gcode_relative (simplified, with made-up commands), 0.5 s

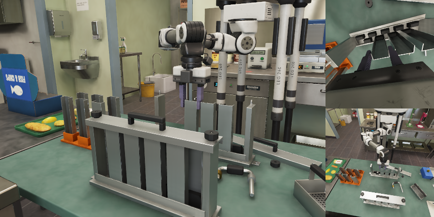R 781 68 165, 1 -1 -100, -11 99 -1, 47. Base. Camera 1484 522 387, -75 -61 -27, -63 78 -3

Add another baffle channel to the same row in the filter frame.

G91 G1 X2.6 Y-5.1 Z35.5 A0.4 B-1.0 C-3.5 S46.8
